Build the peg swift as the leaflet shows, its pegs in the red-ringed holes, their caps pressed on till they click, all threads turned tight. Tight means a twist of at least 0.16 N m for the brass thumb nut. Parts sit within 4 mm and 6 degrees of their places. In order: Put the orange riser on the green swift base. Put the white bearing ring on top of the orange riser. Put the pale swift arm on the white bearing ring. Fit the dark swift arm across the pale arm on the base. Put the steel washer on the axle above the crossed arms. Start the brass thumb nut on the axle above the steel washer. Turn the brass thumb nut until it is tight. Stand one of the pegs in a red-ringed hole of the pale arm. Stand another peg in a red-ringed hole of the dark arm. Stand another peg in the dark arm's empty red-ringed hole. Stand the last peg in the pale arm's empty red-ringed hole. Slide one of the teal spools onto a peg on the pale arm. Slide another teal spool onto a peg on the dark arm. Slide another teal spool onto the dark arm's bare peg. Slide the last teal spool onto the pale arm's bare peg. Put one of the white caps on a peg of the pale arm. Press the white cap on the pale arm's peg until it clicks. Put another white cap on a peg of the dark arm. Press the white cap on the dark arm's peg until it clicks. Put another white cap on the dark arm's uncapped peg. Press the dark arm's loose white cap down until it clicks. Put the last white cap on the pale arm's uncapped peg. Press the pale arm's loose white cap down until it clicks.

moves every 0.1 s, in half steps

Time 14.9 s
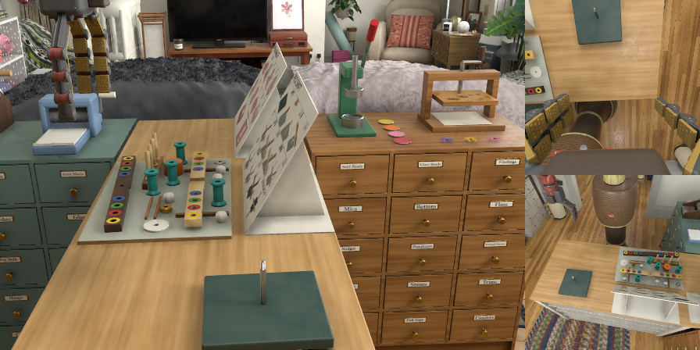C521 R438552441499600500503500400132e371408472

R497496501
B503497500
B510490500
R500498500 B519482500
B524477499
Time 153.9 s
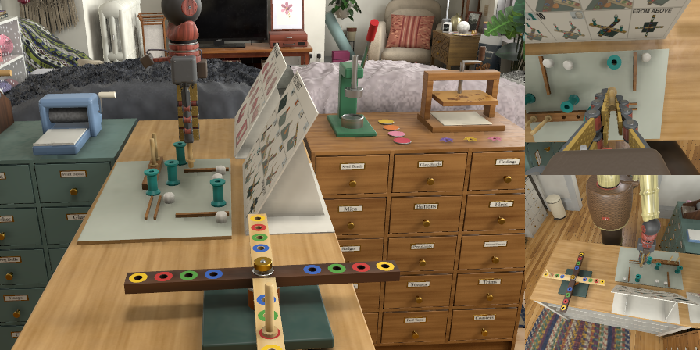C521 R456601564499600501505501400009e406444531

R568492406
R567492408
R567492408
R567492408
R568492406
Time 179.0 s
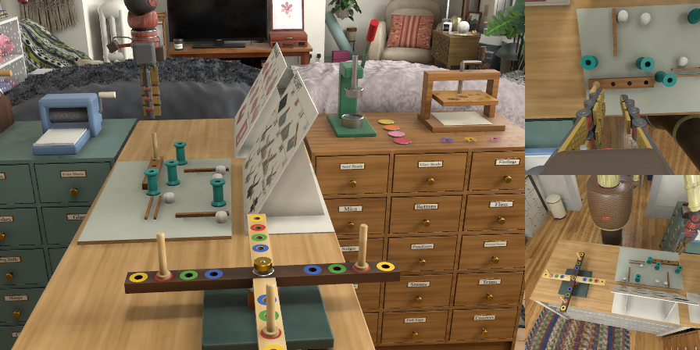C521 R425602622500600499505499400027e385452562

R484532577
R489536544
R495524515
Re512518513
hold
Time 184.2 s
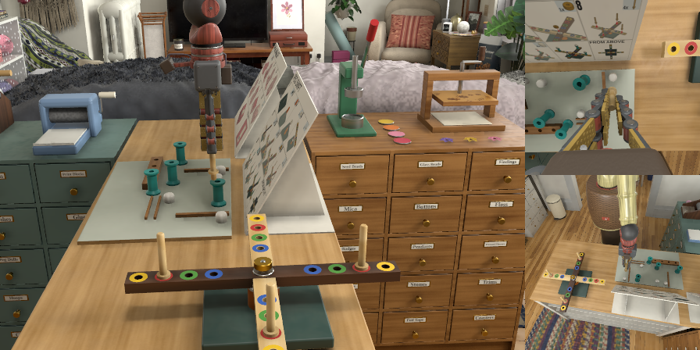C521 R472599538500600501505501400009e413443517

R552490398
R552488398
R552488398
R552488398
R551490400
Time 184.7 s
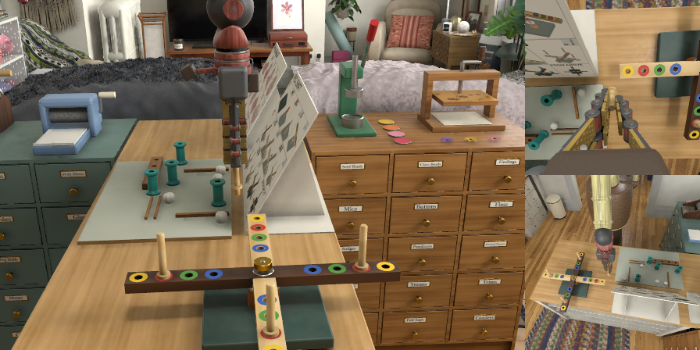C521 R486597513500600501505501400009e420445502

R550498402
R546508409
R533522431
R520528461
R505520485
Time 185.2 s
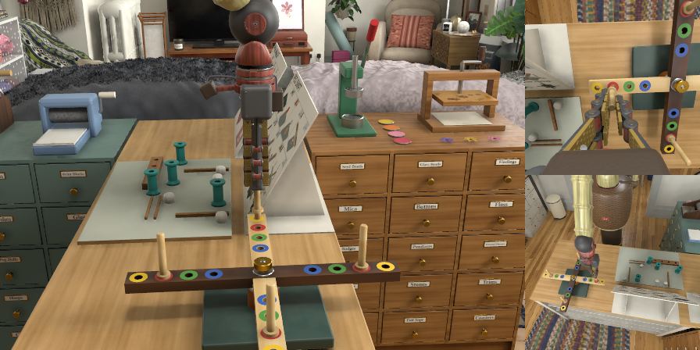C521 R495602496499600501505501400009e426451491

R500506496498500499500
hold
hold
hold
R496502498
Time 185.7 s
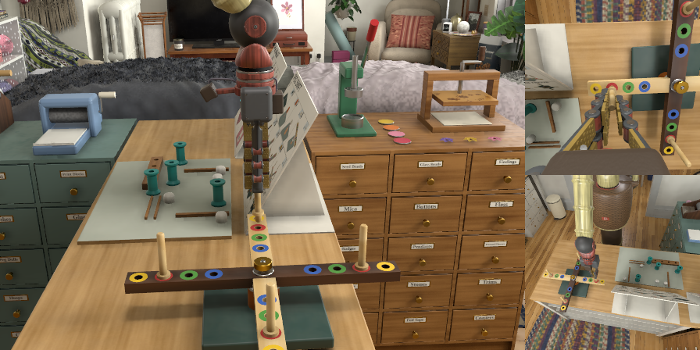C521 R495602496500600500505500400009e426452491

R495508497
hold
hold
R496496498
hold
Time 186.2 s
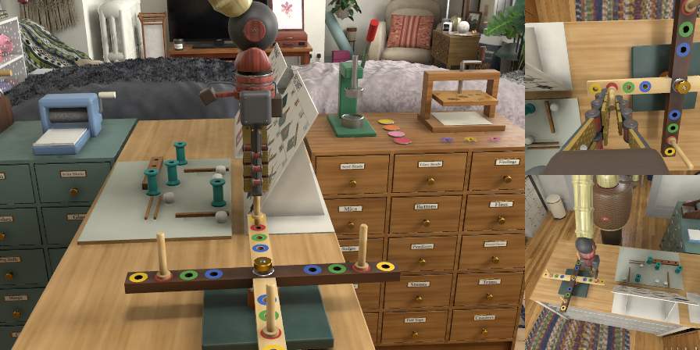C521 R494604495500600500505500400009e426453491

hold
R498500499
R499504497
R498508499
R498510499498500499500
R496514503494500499500
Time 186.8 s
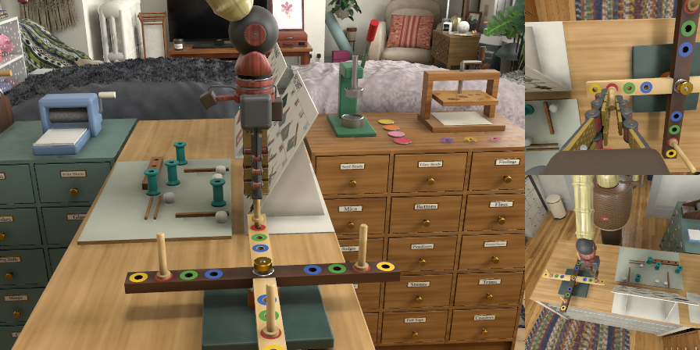C521 R494605496500600500505500400009e427454491

R497516505490500497500
R497516505492500498500
R499516502496500500500
R496520498
R496526496500500500500
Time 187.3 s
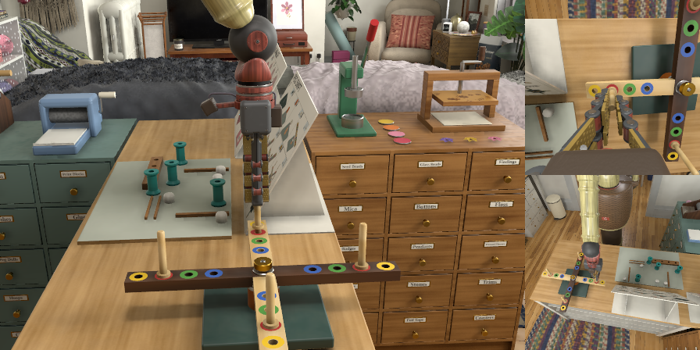C521 R495610497500600494505494400008e428458494

R493526496
R492524498498500499500
R492520498
R492518498499500502500
hold
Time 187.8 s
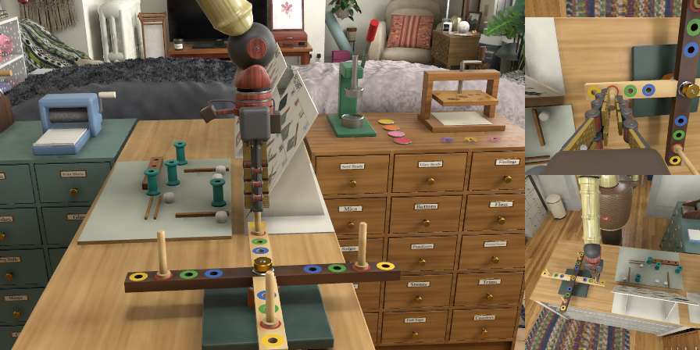C521 R495612497501600492505492400008e429460495

R491518495
hold
hold
R491510495
R493502496502500501500
R494496495
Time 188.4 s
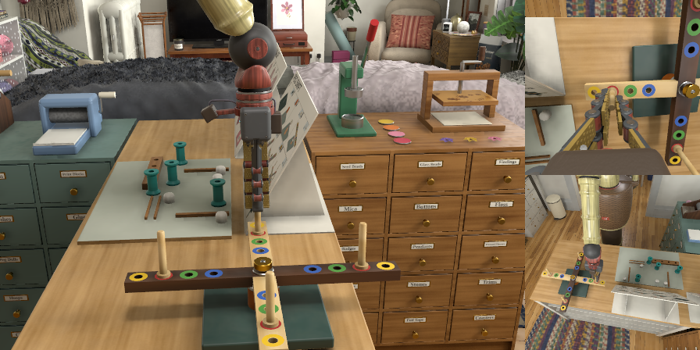C521 R495612497501600493505493400008e429460495

R494492495504500500500
R495486493508500502500
R496482491511500501515
R497484492509500500500
R498490495504500500500
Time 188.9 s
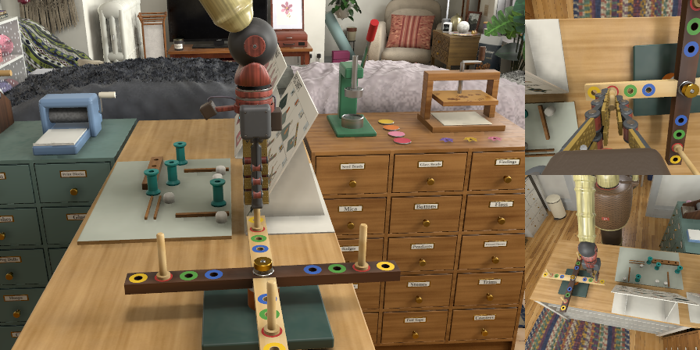C521 R494610496500600499505499400008e428457491

hold
hold
hold
hold
hold
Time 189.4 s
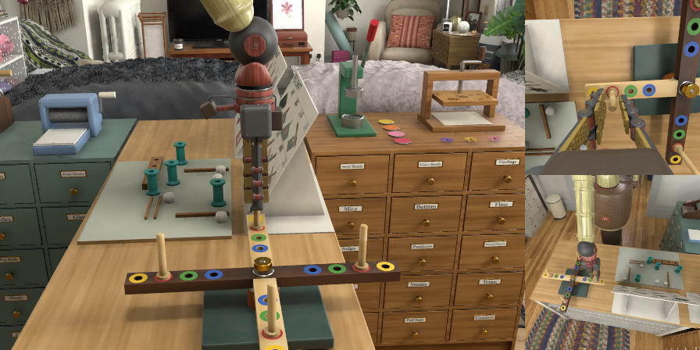C521 R494610496500600500505500400024e428457491

R497470496
R496442498
R497420501
R491422509
R485446535
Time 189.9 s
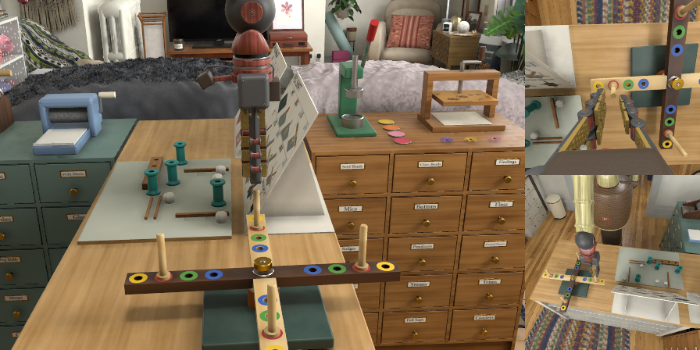C521 R494595497501600500505500400024e424447491

R476476566500500500528
R466508593
R463524604
R459534607501500503500
R460534605502500501500
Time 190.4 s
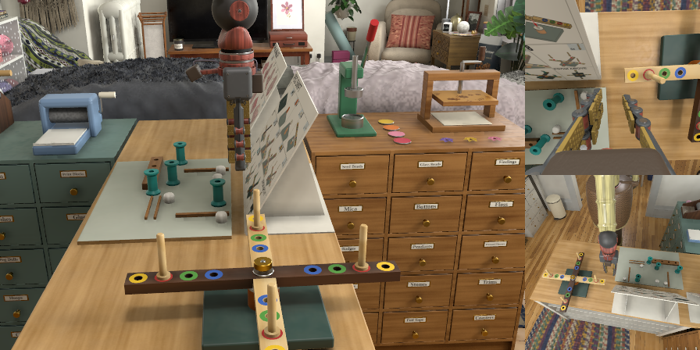C521 R486598519500600499505499400035e421447504

R461534604
R461534604
R460534605
R460534605
R460534605
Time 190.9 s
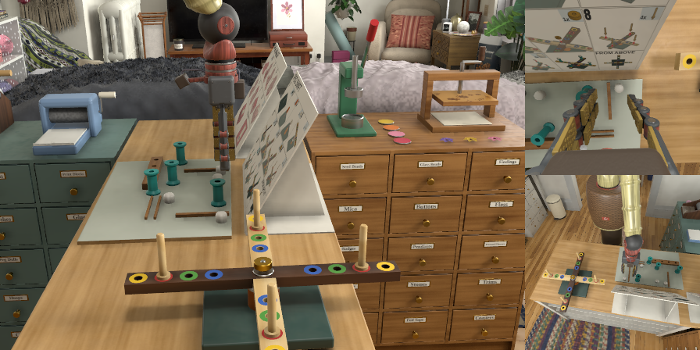C521 R476609549500600499505499400052e418453521

R463536600
R471538575
R481536546
R488522519
hold
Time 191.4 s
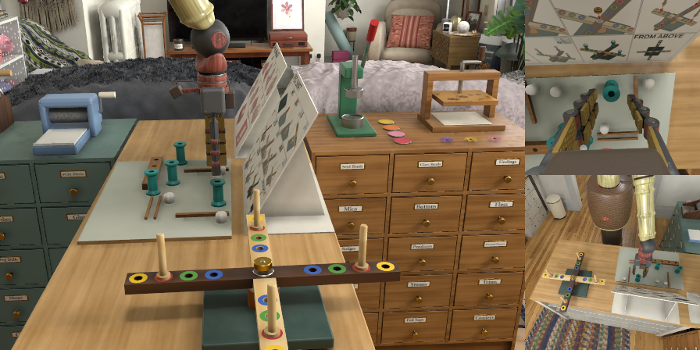C521 R471618563500600499505499400052e417462533

R499496497
hold
hold
hold
R498510499
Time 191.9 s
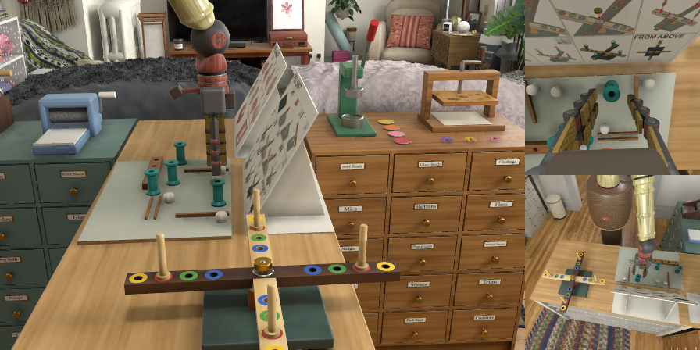C521 R471618563500600500505500400052e417462533

R497524501
R496536500
R497534501502500501474
R496530498
R499520497501500498500
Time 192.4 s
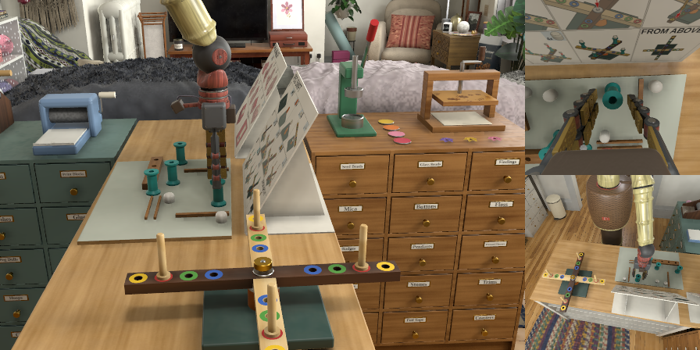C521 R471627564499600500505500400052e419469534

R499508497
hold
hold
hold
hold
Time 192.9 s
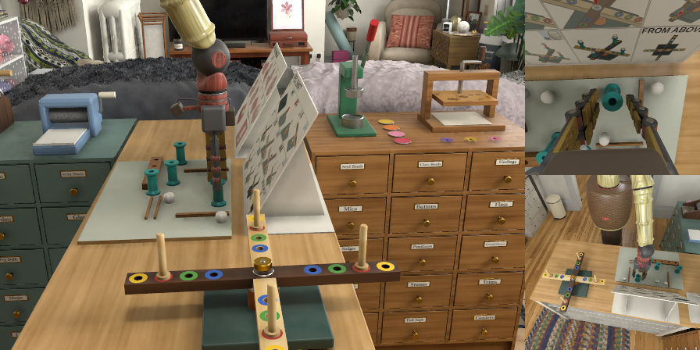C521 R471627563500600500505500400044e419470534

hold
hold
hold
R498474490
R501450476
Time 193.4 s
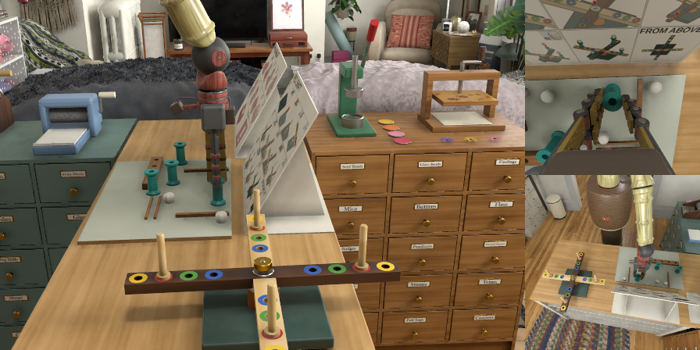C521 R471625563500600500505500400032e419469534

R508432448
R511434420
R516442403
R520452394
R520462389
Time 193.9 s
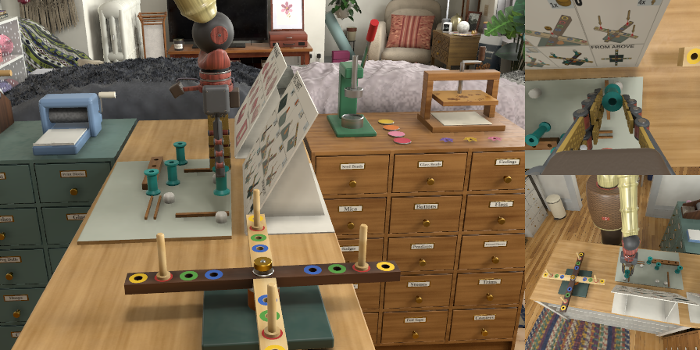C521 R475611541500600501505501400032e419455520

R520468389
R518470390
R520470389
R519468387
R519470387
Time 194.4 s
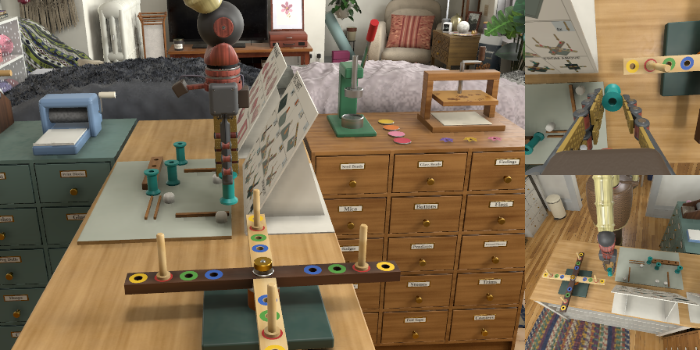C521 R481604513500600501505501400032e420448503

R519470387
R520470389
R520468389
R520470389
R518470388
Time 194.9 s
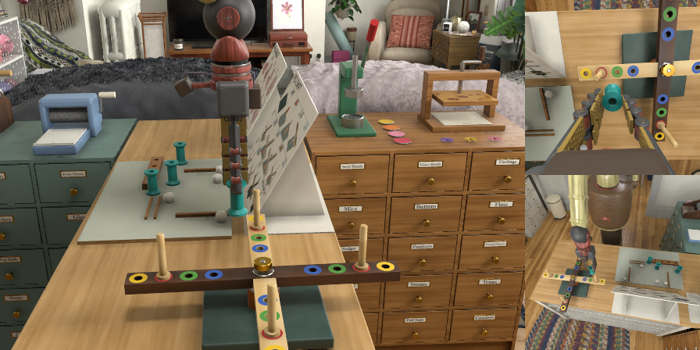C521 R486597486500600501505501400032e421444486

R518470388
R521470387
R521470387
R518470388
R520470389
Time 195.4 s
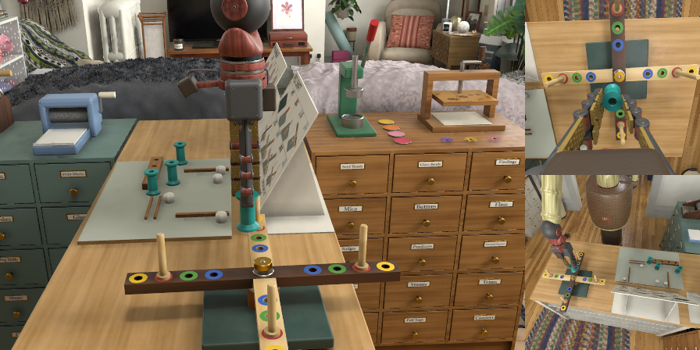C521 R491590457500600501505501400032e420443471

R520468389
R519470391497500501500
R519470391
R519472391
R519478391
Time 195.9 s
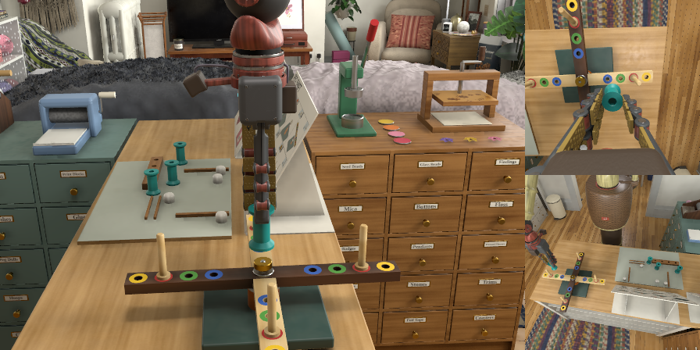C521 R497584429499600501505501400032e420445456

R517490401
R512508428
R506520458
R503516486
hold
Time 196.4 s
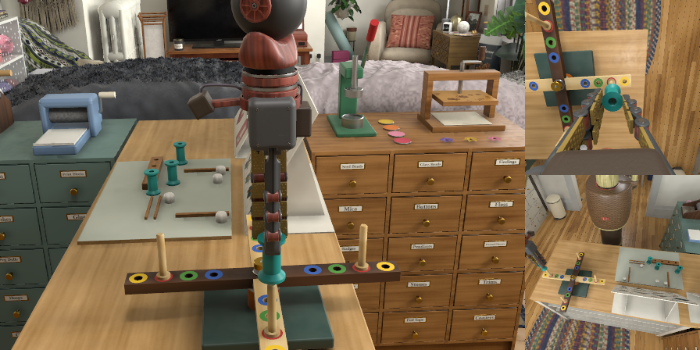C521 R500587415499600501505501400032e422452448

R497496505
hold
hold
hold
hold
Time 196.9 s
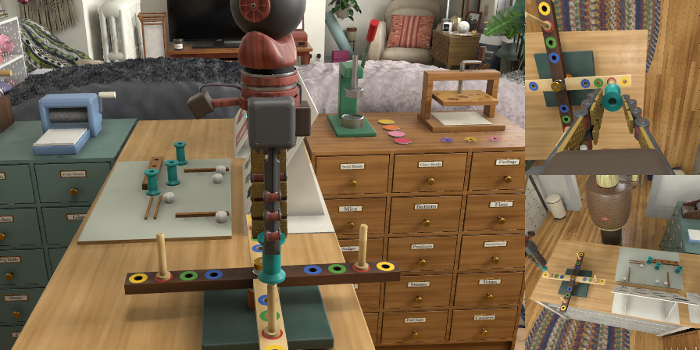C521 R500587415500600500505500400032e422452448

R497496505
R497496505
hold
hold
R496504503
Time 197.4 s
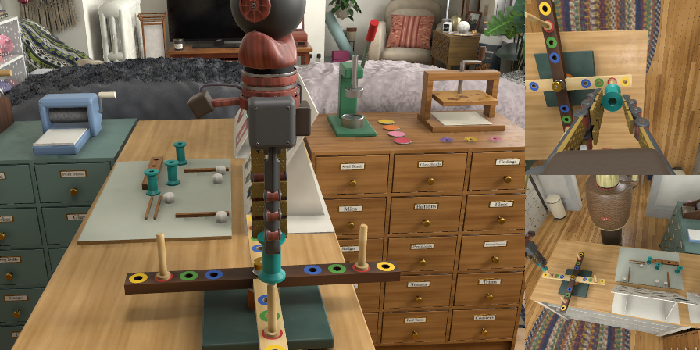C521 R500587416500600500505500400032e422452448

R496512504
R497518505
R498516504
R498518504
R497524501
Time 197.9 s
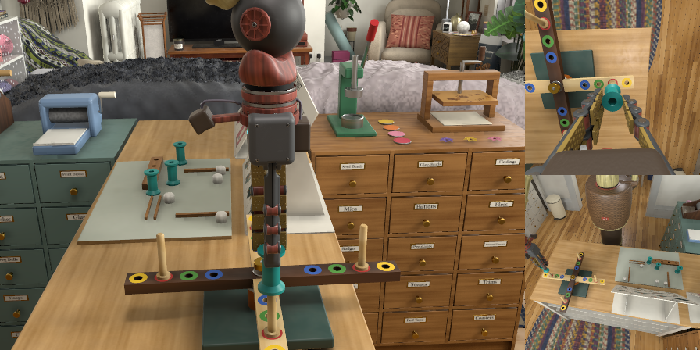C521 R500592416500600500505500400032e423455447

R496538503
R496550503
R496558503
R497554501
R495540502
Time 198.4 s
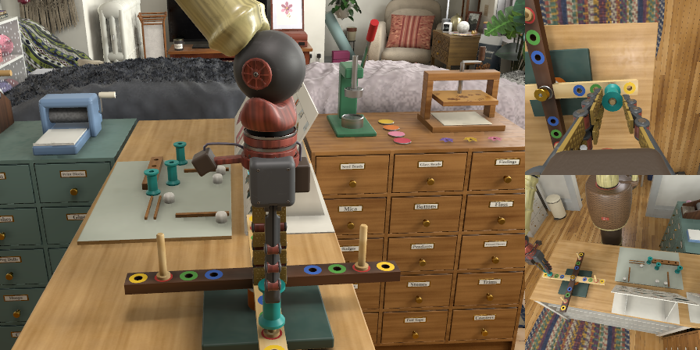C521 R499606416499600500505500400032e426464446

R495522502
R496506503
Re510508498
hold
hold
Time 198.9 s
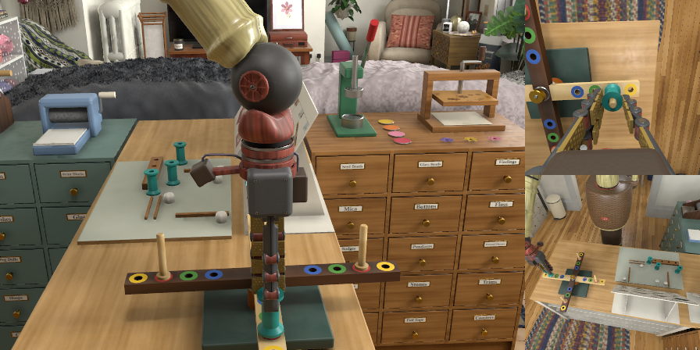C521 R499608416500600500505500400032e427466446

hold
hold
R497496501500500500516
hold
hold
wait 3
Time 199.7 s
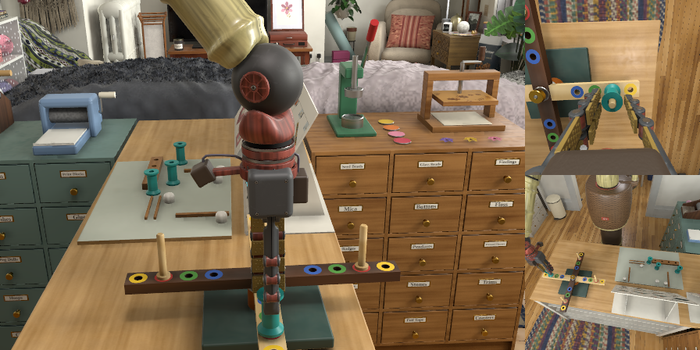C521 R499608416500600500505500400045e427466446

hold
hold
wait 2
R498470504
R497444505
R494424512
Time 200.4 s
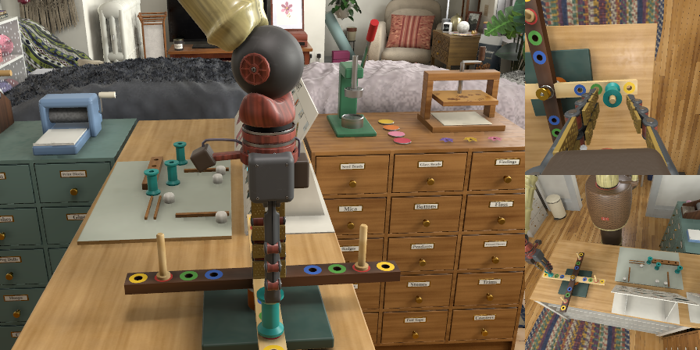C521 R499602416500600500505500400048e426462446

R483428529
R473442558
R464462585500500500504
R457484604
R454496609
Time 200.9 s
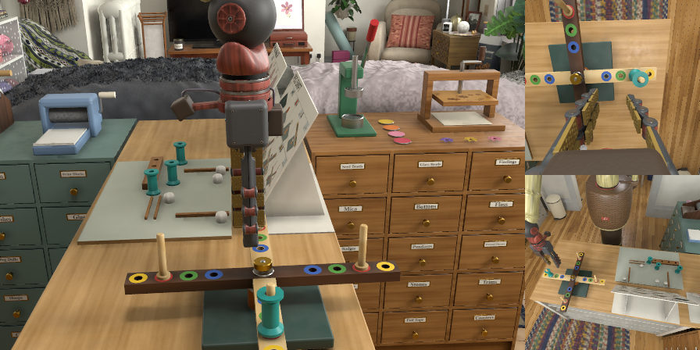C521 R492592435500600500505500400048e421447456

R452504608
R453508606
R453510606
R453512606
R453510606
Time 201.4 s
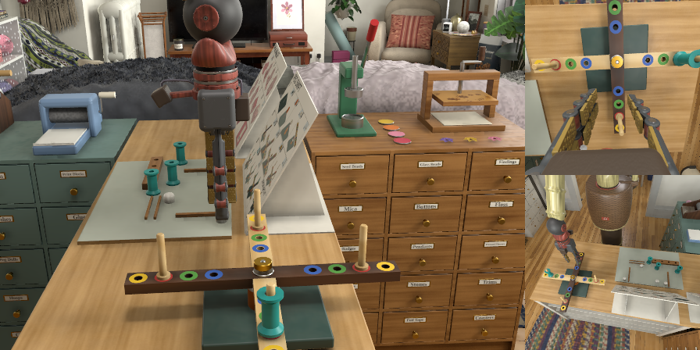C521 R480595461500600499505499400052e418441470

R453510606
R453510606
R451512605
R454510604
R452512604
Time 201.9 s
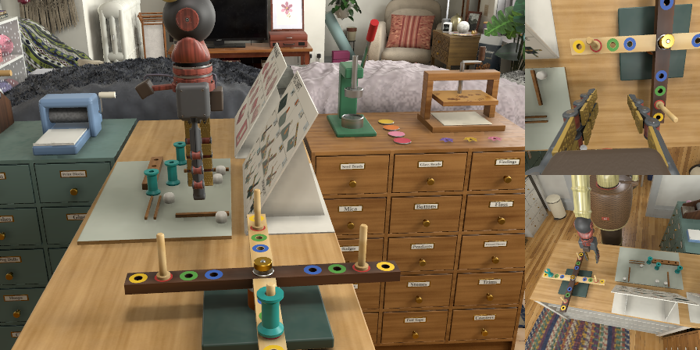C521 R469598489500600499505499400052e415438486

R452512604
R455510603
R452510604
R454510604
R454510604
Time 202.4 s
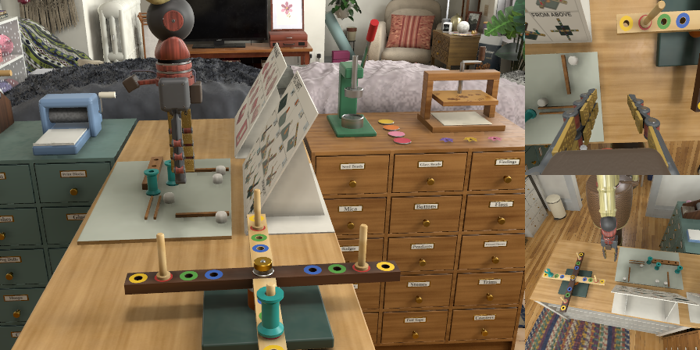C521 R457602516500600499505499400052e411438503

R455512603
R455512603
R452512604
R454508604
R454510604
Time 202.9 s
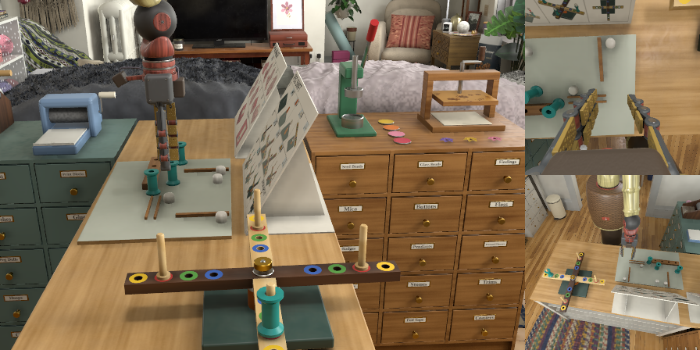C521 R446605542500600499505499400052e406440520

R455510603
R455510603
R456508605
R454512604
R455520603
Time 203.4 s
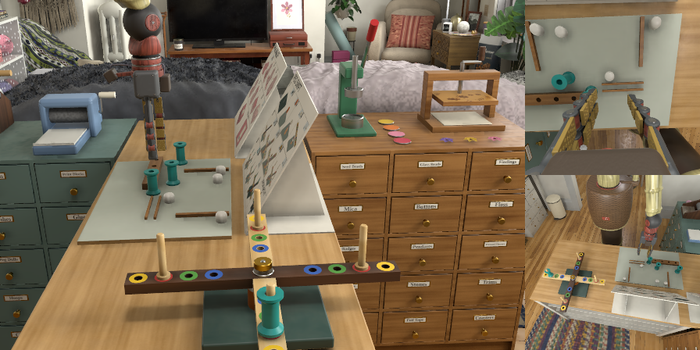C521 R435609569500600499505499400052e399445538

R459526594
R469534570
R482536540
R493524514
R499508502504500500500
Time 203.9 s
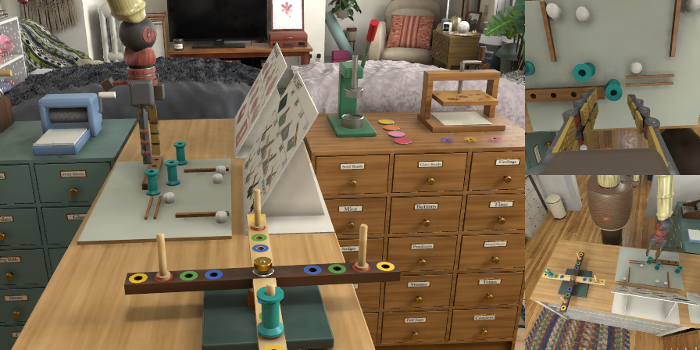C521 R429617582500600499505499400052e396453549

hold
R497496496
hold
hold
hold
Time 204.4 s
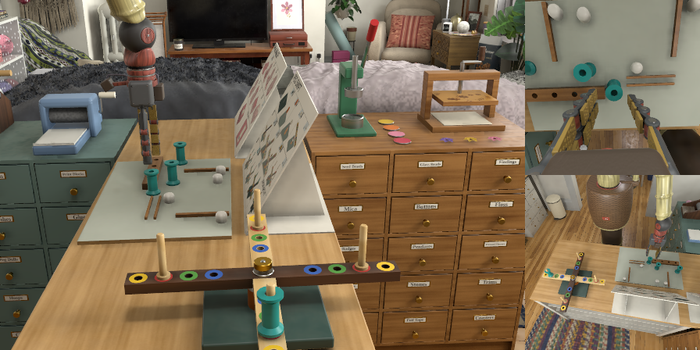C521 R429617582500600500505500400052e396453548

R498496495
R498496495
hold
hold
R499510497
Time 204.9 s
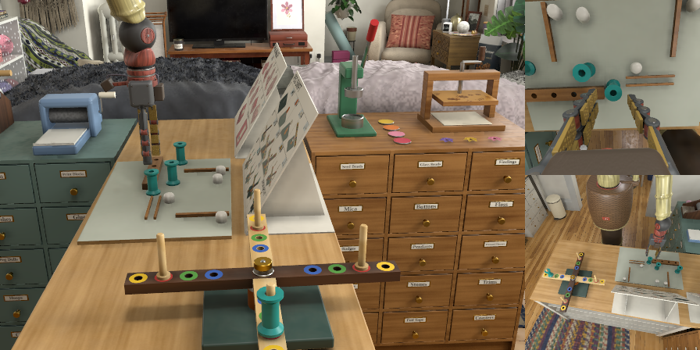C521 R429617582500600500505500400052e396453548

R503526495
R501538494
R501536498500500500474
R498530499
R498520499
